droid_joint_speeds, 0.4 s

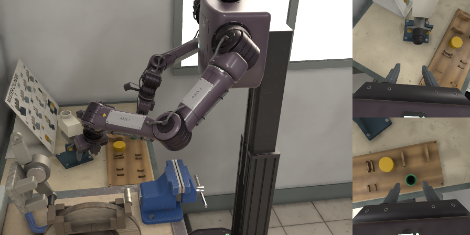R joints -22 47 -14 117 -41 -56 -97, 353 -260 890, 32 -2 -95, -6 -100 0, 57. L joints 46 27 -62 76 -56 -23 50, 547 28 930, 21 -42 -88, -89 -46 0, 56. Torso joints 892. Base. Camera 422 1439 1880, -12 -86 -49, -99 13 2

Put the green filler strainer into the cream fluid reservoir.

[0.03, -0.04, -0.05, -0.08, 0.11, 0.01, -0.12, 0.48, 0.00, 0.00, 0.00, -0.01, 0.01, 0.00, -0.01, 0.49, 0.002, 0.000, 0.000, 0.000]
